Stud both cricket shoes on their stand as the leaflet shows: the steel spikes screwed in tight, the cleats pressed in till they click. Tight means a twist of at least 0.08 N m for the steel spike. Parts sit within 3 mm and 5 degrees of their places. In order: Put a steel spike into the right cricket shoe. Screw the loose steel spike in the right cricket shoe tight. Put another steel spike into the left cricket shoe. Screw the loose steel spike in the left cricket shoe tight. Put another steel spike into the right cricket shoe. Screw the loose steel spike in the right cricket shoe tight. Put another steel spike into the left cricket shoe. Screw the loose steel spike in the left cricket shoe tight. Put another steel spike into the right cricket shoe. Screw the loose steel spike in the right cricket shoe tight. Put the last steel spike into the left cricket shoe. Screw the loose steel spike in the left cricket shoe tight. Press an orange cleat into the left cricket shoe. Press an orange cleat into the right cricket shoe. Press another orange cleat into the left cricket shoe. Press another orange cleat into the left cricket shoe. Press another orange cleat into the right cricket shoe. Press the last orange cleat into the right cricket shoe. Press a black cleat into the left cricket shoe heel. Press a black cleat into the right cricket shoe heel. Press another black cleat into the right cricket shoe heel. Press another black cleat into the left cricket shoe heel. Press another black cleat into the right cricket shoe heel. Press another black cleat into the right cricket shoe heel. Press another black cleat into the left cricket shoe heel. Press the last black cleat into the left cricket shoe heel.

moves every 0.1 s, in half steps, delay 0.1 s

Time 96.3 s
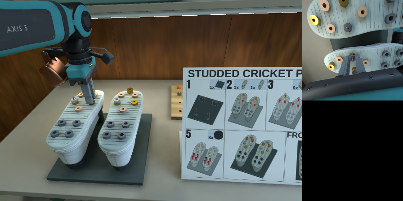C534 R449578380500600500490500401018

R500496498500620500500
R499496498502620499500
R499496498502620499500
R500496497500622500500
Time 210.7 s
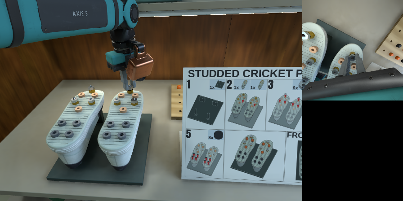C534 R478577396501600500587499549018

R499498497500578500500
R498498498500534502500
hold
hold
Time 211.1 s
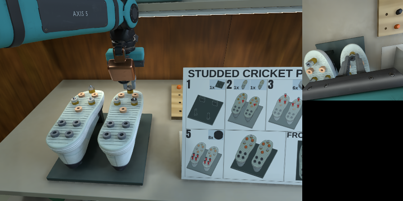C534 R478577396500600500600500496018

R498498498500456500510
R498498498500412500509
R498500498502382500500
R498498498502378500500
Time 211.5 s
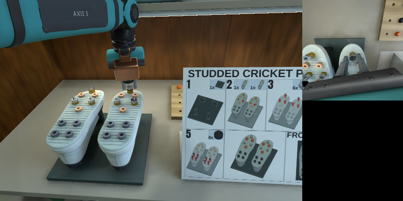C534 R478577396500600499598500522027

R499498497500378500500
R498498499500380500500
R499498499500380500500
R499498498502380499500
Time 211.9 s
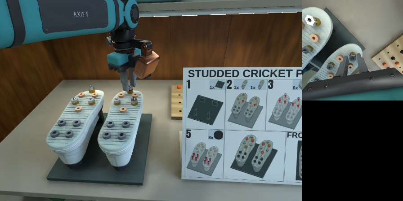C534 R478577396500600500552500586027

R499498498502378499500
R499498496502378500500
R498496498500380500500
R499496498500380500500
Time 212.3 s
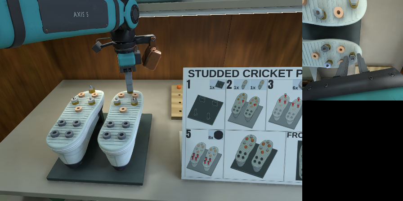C534 R478577396500600500474500596027

R499498497500380500500
R500498497500378500500
R499498498502378499500
R499498498502378499500
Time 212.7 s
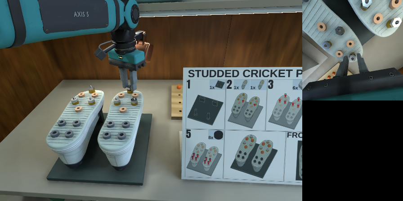C534 R478577396500600500412500548027

R499498496500380500500
R498498496500380502500
R498498498500380502500
R499498497500378500500
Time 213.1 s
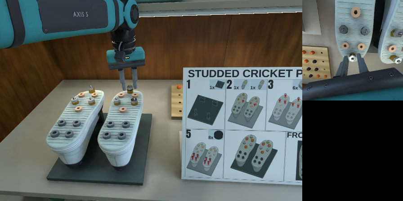C534 R478577396500600500405500470027

R499498497500378500500
R498498499500380500500
R499498498500380500500
R499498498500380500500
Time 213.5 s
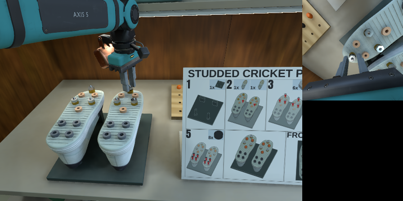C534 R478577396500600500455500410027

R499498498500378500500
R500498498500386500500
R500498498500424500500
R499496497500466500500
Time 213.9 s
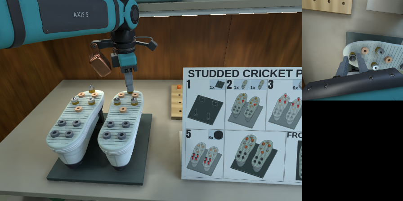C534 R478577396500600500533500405027

hold
hold
hold
R499498497500546500486
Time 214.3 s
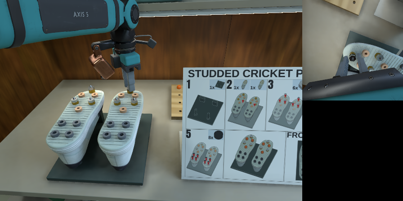C534 R478577396500600500547500411027

R499498497500590500500
R499498497500618500500
R498498498500620500500
R498498498500622500500
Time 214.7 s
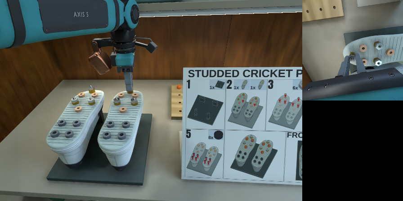C534 R478577396500600500491500400019

R498498498500622500491
R499498498500622500500
R499498498500620500500
R499498499500620500500
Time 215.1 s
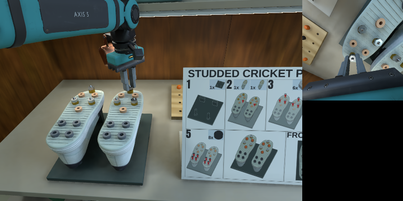C534 R478577396500600499422499437019

R498498499500622500500
R499498497500622500500
R498498498502622498500
R498498498502620498500
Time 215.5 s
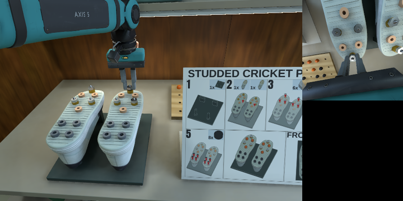C534 R478577396499600500401499513019

R498498499500620500500
R497498499500622500500
R498498497500622500500
R499498499500622500500
